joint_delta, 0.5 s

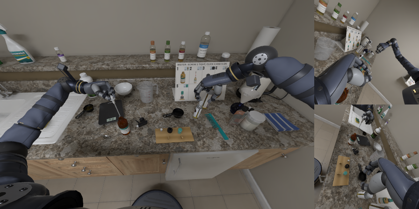R joints 90 52 -75 100 108 -71 -25, 518 -156 1192, 0 0 -100, 29 96 0, 30, tips 15 25 124, 23 69 125, 7 70 125, -10 40 66, -22 39 60. L joints 33 59 -19 88 141 -82 9, 458 264 1211, -56 -80 -21, -82 57 0, 1, tips 15 -34 125, 16 -57 126, 7 -44 67, -10 -42 59, -22 -40 53. Torso joints 803. Base. Head 8 45. Camera 131 11 1517, 70 10 -71, 14 -99 0

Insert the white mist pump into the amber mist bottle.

R500500500501500500500499t500500500m500500500r500500499l500500500 L469477491472484494463499t501493498i501507497m500500500r500500500l500501501 B500500500 E500500
